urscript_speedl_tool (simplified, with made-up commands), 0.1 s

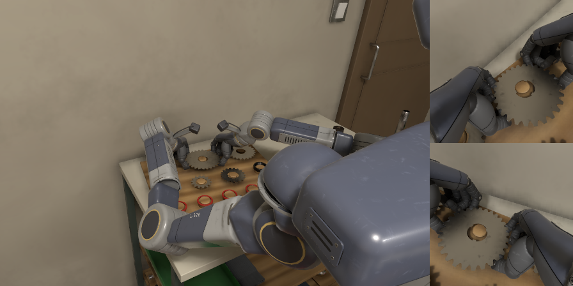R 23 599 898, -35 93 -10, -36 -4 93, 11, tips 17 28 106, 17 66 108, 6 43 74, -10 40 66, -22 39 60. L -65 599 879, 35 94 5, 3 5 -100, 11, tips 17 -29 106, 17 -66 108, 6 -43 74, -10 -40 66, -21 -39 60. Base. Camera 1405, 2 51 86, 100 -4 0

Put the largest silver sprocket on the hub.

right: speedl(in_tool([0.004, 0.001, -0.009, -0.02, 0.00, 0.07]), a=5)
right: rq_move(225)
right: set_thumb([0.000, 0.000, 0.000])
right: set_index([0.000, 0.000, 0.000])
right: set_middle([0.000, 0.000, 0.000])
right: set_ring([0.000, 0.000, 0.000])
right: set_little([0.000, 0.000, 0.000])
left: speedl(in_tool([0.010, 0.002, -0.019, 0.01, -0.01, -0.16]), a=5)
left: rq_move(225)
left: set_thumb([0.000, 0.000, 0.000])
left: set_index([0.000, 0.000, 0.000])
left: set_middle([0.000, 0.000, 0.000])
left: set_ring([0.000, 0.000, 0.000])
left: set_little([0.000, 0.000, 0.000])
set_base([0.000, 0.000, 0.00])
